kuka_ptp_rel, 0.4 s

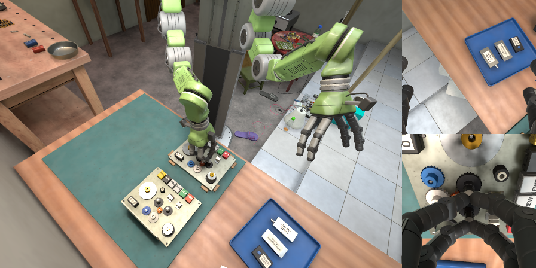R joints -34 19 38 53 50 -121 -85, 526 147 906, 9 23 -97, -95 30 -2, 0, tips 18 -7 145, 18 9 145, -18 6 146, -18 -6 146. L joints 31 -17 83 73 41 -124 135, 505 468 1122, 53 36 -76, 56 -83 0, 126, tips 18 74 147, 18 -74 147, -18 -74 147, -18 74 147. Torso joints 713. Base. Camera 886 219 1518, -58 -16 -80, -35 93 8

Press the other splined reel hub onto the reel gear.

R: PTP_REL {A1 0.09, A2 0.11, A3 5.06, A4 -0.71, A5 3.88, A6 -6.55, A7 4.39}
R: SET_middle({middle_x 0.0, middle_y -0.9, middle_z -0.2})
L: PTP_REL {A1 0.19, A2 -0.85, A3 0.54, A4 0.76, A5 0.40, A6 -0.38, A7 0.14}
